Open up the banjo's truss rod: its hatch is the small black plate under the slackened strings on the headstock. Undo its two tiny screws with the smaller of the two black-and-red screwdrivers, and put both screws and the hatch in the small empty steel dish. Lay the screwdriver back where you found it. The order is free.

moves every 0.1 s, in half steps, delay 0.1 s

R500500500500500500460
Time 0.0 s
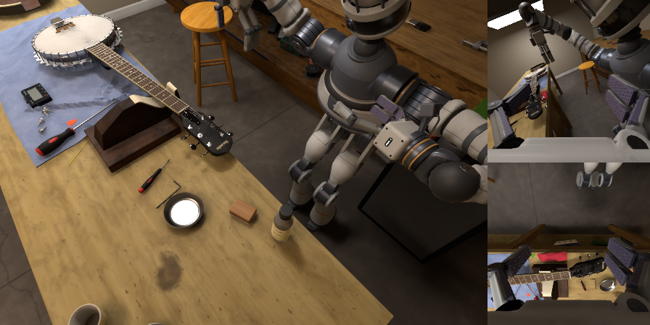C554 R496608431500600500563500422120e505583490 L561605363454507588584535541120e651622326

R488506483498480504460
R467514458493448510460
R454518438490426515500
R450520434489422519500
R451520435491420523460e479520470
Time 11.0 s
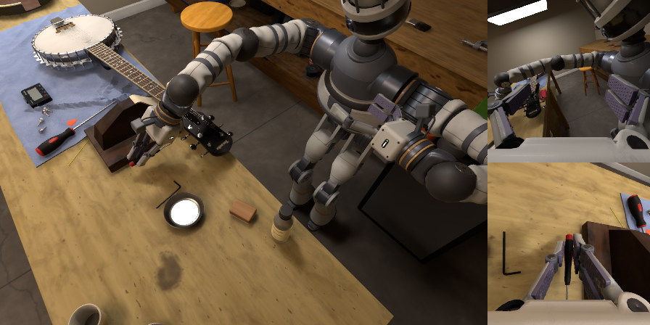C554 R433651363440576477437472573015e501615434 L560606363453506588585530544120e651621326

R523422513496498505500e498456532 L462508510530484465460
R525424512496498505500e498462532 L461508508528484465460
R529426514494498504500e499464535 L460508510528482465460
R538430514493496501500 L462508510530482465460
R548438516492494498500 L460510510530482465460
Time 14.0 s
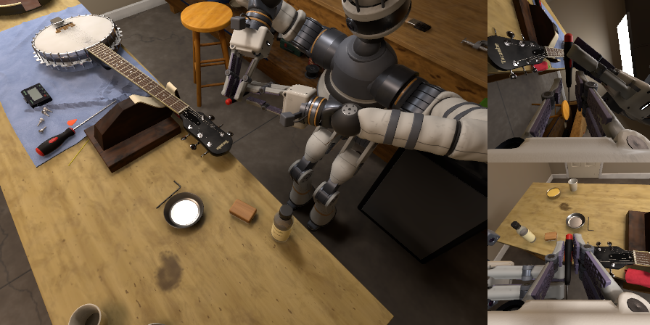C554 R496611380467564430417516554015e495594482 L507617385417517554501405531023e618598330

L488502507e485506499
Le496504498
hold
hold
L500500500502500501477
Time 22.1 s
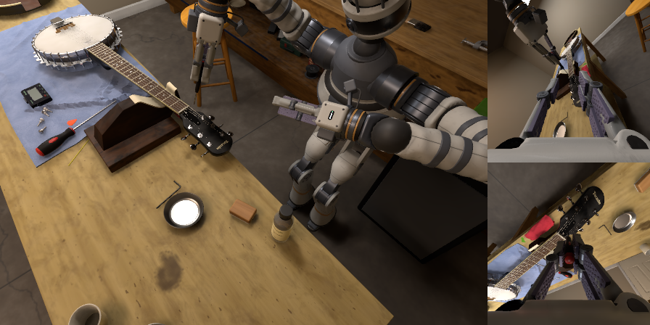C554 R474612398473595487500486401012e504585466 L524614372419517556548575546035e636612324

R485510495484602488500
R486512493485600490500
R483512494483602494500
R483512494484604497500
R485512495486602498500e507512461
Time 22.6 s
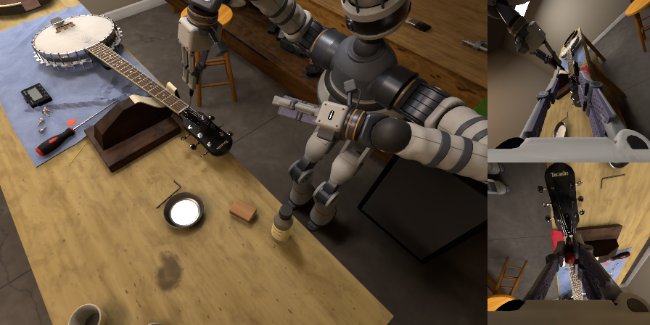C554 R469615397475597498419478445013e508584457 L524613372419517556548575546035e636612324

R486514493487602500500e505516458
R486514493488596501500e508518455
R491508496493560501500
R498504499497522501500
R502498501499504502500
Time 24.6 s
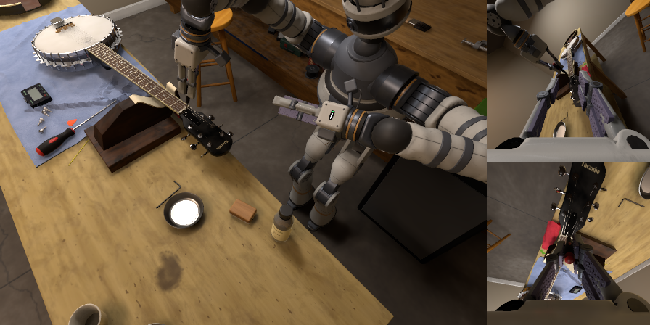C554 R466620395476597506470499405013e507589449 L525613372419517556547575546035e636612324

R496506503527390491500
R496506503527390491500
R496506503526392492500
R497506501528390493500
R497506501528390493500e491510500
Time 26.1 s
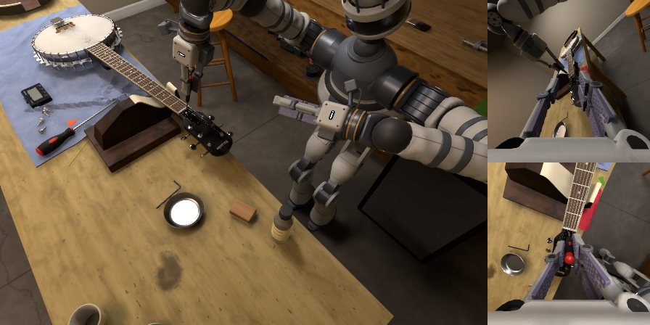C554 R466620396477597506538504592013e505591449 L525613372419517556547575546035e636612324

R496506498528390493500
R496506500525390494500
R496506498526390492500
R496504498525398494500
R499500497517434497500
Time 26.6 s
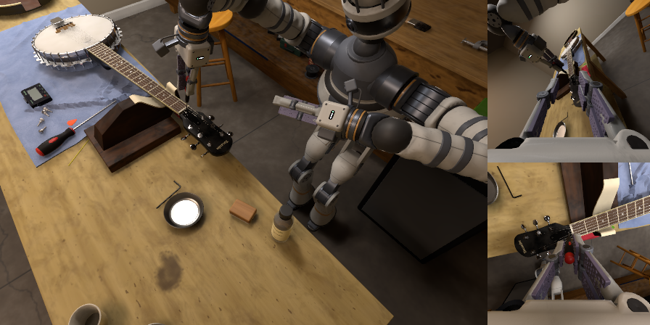C554 R466620396477597506452484586013e505592448 L525613372419517556547575546035e636612324

R501496498504482500500
R499494502490538502500
R501496503480582506500
R499500502475604506500e500498500
R500500500475606506500
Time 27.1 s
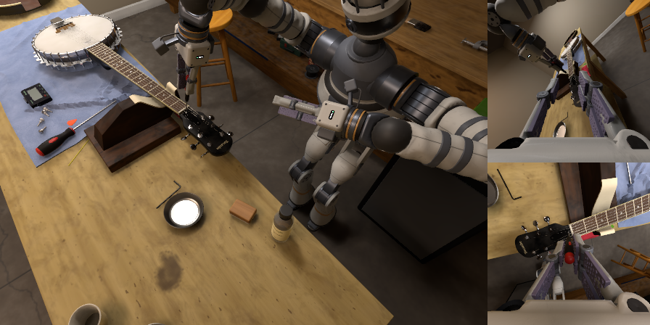C554 R466619396476597506462485591013e506591448 L524613372419517556547575546035e636612324

R500500500475606506500
R503500504474606508500
R504500502474608508500e498498504
R502502501475608506500
R500502500475608506500
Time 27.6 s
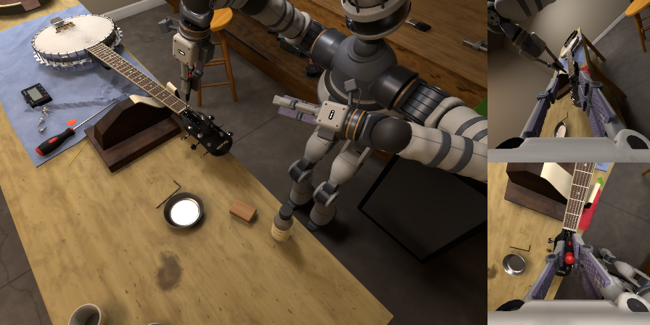C554 R466619396476597506556509582013e506590449 L524613372419517556548575546035e636612324

R500500500475606506500
R502500501475606506500
R503500499474608508500e503496504
R504500497474608508500
R503502499472608507500
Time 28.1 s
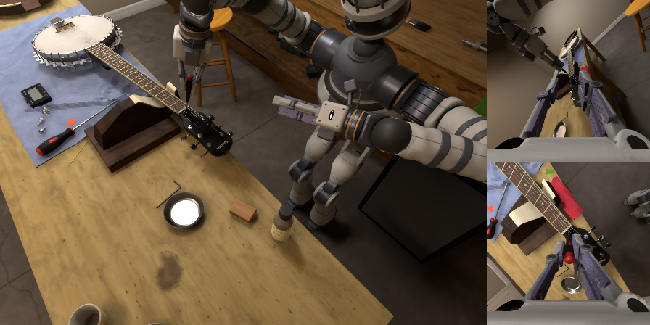C554 R466619396477597506597523506013e508589448 L524613372419517556548575546035e636612324

R500502500473608505500
R500500500473608505500e503500499
R502500496474608508500
R501500498474608508500
R501498498474608508500
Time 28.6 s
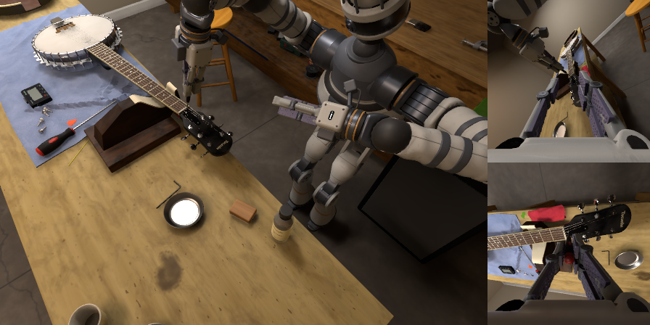C554 R467619396477597506555518418013e509588448 L524614372419517556548575546035e636612324

R499500497475608506500e503500495
R497500496475608506500
R497500501472608507500
R498504499474608508500
R498498499474608508500
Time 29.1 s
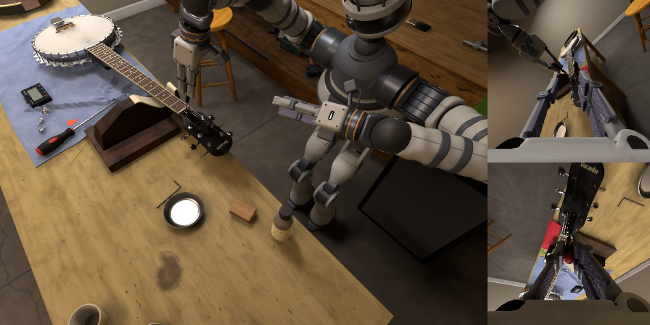C554 R466619395477597506451494413013e510586447 L524614372419517556548575546035e636612324

R499500497474608508500
R500500500474606508500e504498500
R499498502472608507500
R497500501475602506500
R497498501485564504500
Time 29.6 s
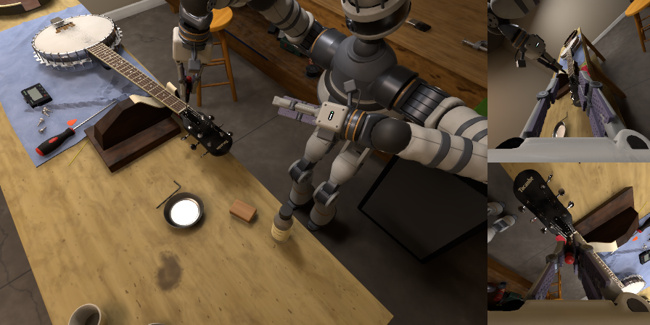C554 R466619395477597506403477495013e512586446 L524614372419517556548575546035e636612324

R500500500495526502500
hold
hold
R500502500
R500506500
R500508500
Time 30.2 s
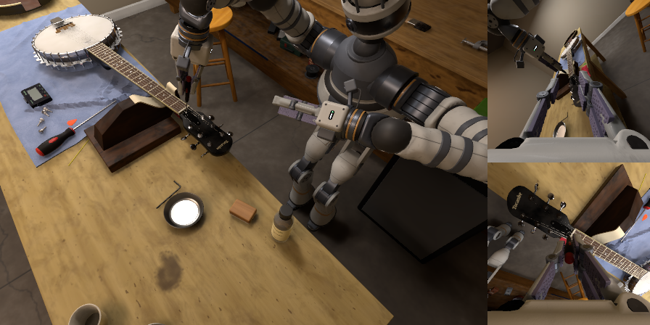C554 R466619395477597506404476516013e513585446 L524613372419517556548575546035e636612324

R499508502500492500500
R500506500510456498500
R500506500520418494500
R500506500526396492500e484510506
R497506501527392491500
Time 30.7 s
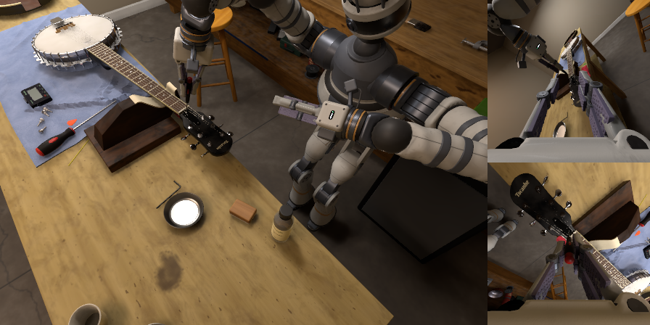C554 R466620395476597506404477485013e513585447 L525613372419517556548575546035e636612324

R497506501527392491500
R499506502526392492500
R498506504526390492500
R496506503527390491500
R497506501528390491500e488512501
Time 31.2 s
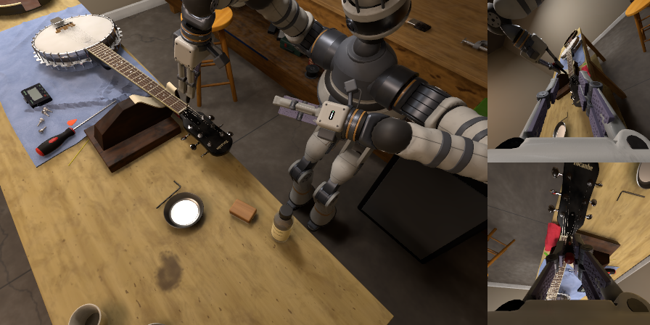C554 R467620396476597506460495409013e510586449 L525613372419517556547575546035e636612324

R497506501528390493500
R496506503526392492500
R496506503526392492500
R496506503528390493500
R496506503528390493500e488510501
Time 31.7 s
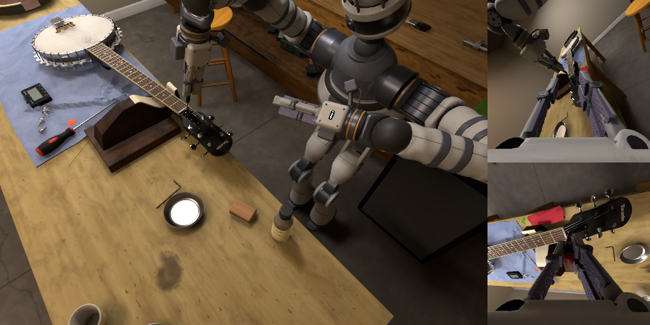C554 R466620396477597506545516412013e508587449 L525613372419517556547575546035e636612324

R496506500528392493500
R496506500528392493500
R496506500528390493500
R495504502526390492500
R495504502526390492500e489508499
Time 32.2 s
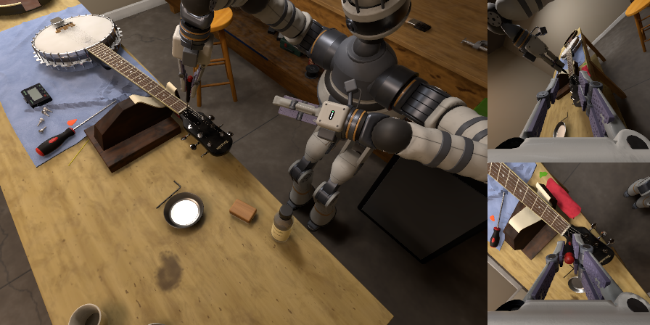C554 R466620396477597506597524494013e507589449 L525613372419517556547575546035e636612324

R495506497528392493500
R496506498527392495500
R496506498527392495500
R496506498526392492500
R496506498526392492500e492510494
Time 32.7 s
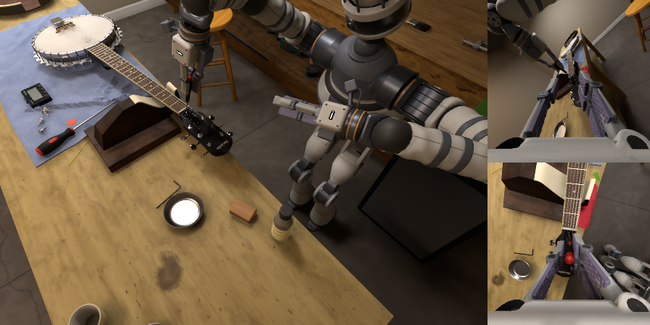C554 R466620396476597506557509582013e506590449 L525613372419517556547575546035e636612324

R496506498526390492500
R496506498526390492500
R496506498526390492500
R499504497525398494500
R499500497515436496500
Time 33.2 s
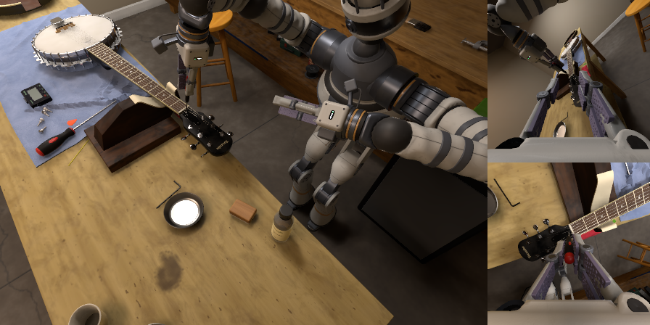C554 R466620396477597506463486592013e506592447 L525613372419517556547575546035e636612324

R501494498504482500500
R500494500490538502500e499502497
R501496503480582506500
R499500502475604506500
R499502502475606506500
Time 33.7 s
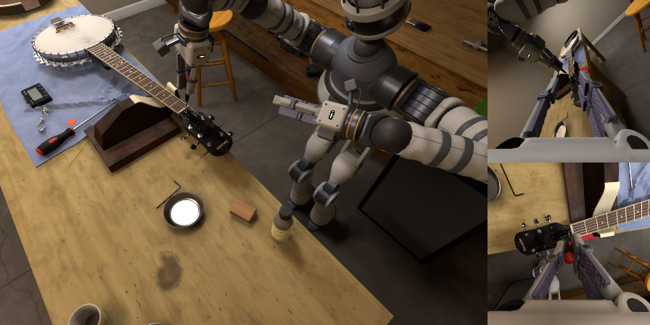C554 R466618395477597506457484589013e506591447 L524613372419517556547575546035e636612324

R499500502475606506500
R499500502475606506500e499500502
R500500500475606506500
R501500503475606506500
R504500502474608508500
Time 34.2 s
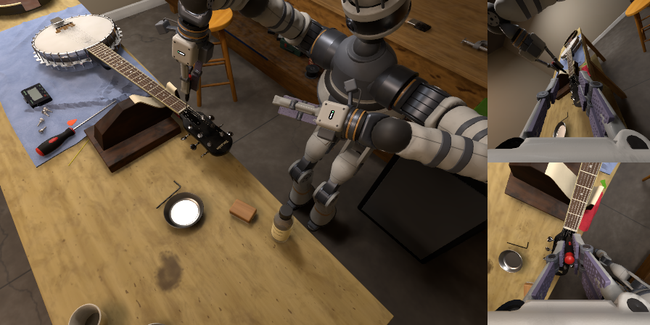C554 R466619396477597506550507586013e506591447 L524613372419517556547575546035e636612324

R504500502474608508500
R502502501475606506500e500500500
R500500500475606506500
R500500500475608506500
R504500500474606508500
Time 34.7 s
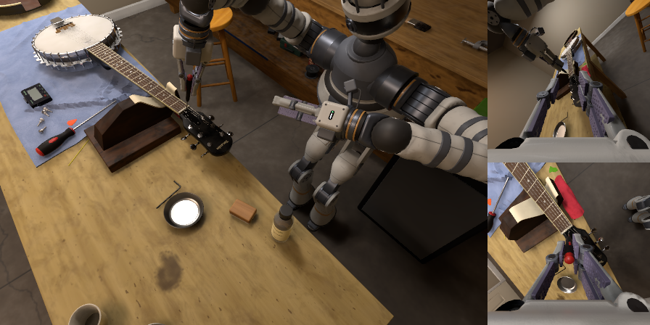C554 R466619396477597506597523503013e507589448 L524613372419517556548575546035e636612324

R503502499474608508500
R500500500473608505500e501500503
R500500500473608505500
R503502499474608508500
R501500498474608508500
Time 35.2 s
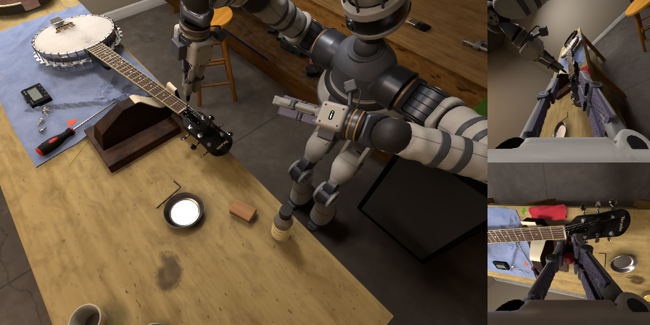C554 R467619396477597506553517417013e508588448 L524613372419517556548575546035e636612324

R501500498474606508500
R499500497475606506500e503502495
R499500497475606506500
R499500497475606506500
R498500499474606508500
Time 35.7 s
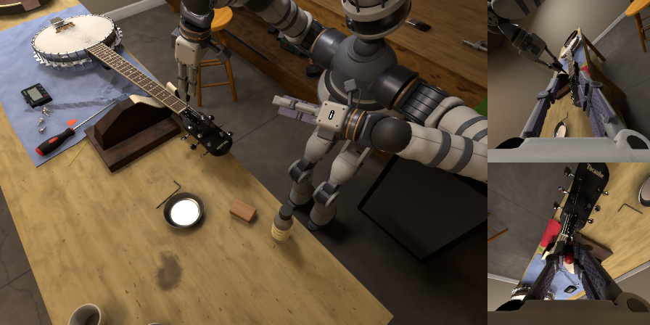C554 R467619395477597506468498405013e510587447 L524613372419517556547575546035e636612324

R498500499474606508500
R498500499474606508500
R499500497474608508500e504500495
R498498499475600506500
R498500499485564504500
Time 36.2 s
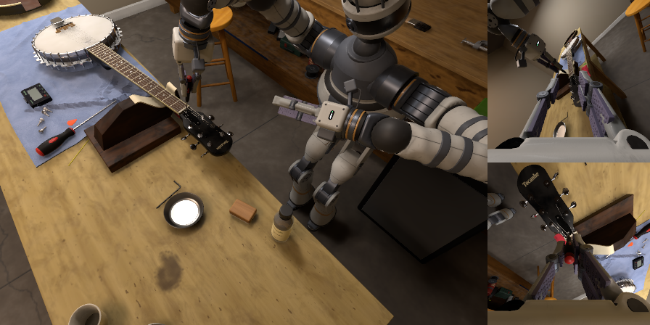C554 R466619395477597506405479476013e512586446 L524613372419517556548575546035e636612324

hold
R502500501499504502500
R502500501
R499500502498500499500
hold
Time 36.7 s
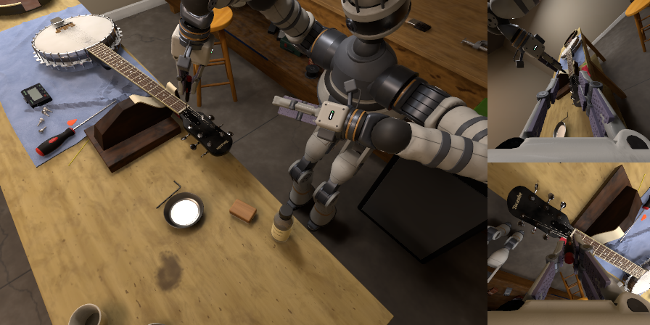C554 R466619395476597506404475516013e513585446 L524613372419517556548575546035e636612324

hold
R502502501
R502506501
R499508502
R497508501503494499500
